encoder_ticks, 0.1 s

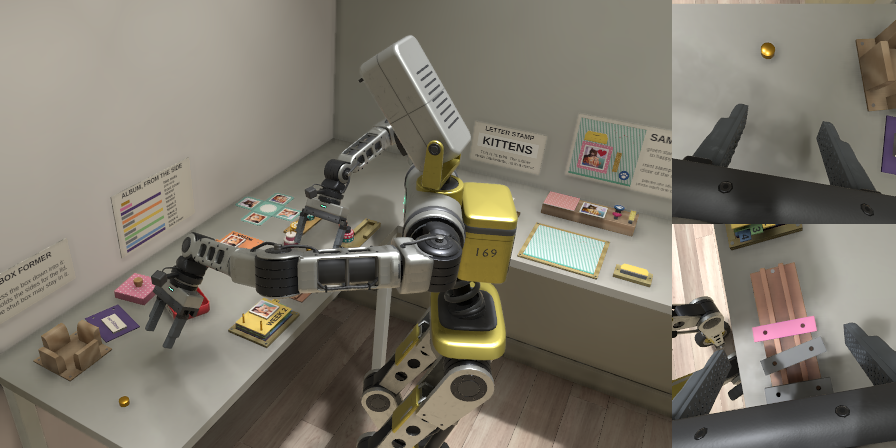R joints 103 81 -121 135 -94 45 -16, 337 -199 100, 21 48 -85, 91 -40 1, 107. L joints 93 21 -111 67 -114 78 103, 622 222 102, 36 43 -83, 76 -65 0, 66. Torso joints 396. Base. Camera 142 1226 1007, 9 -86 -50, -99 -11 3
3218,2965,670,3578,982,2558,1871,107,3105,2284,784,2811,747,2937,3220,66,396,0,0,2048

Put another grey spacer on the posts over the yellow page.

3197,3068,663,3572,1011,2585,1743,107,3105,2284,784,2811,747,2937,3220,66,396,0,0,2048
